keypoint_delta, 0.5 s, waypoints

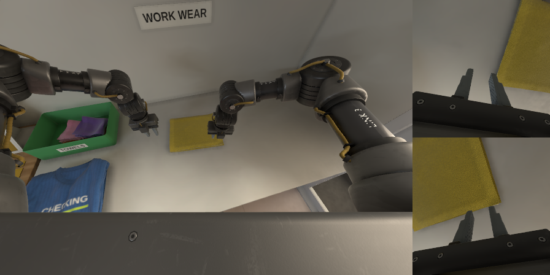R 55 573 397, -8 97 23, 100 8 3, 30. L -270 561 403, 3 100 8, 99 -5 15, 32. Base. Head 0 56. Camera 670, 0 83 56, 100 0 0

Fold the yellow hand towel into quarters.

R453507502512499520506506460 L500497528496503444492500498 B500500500
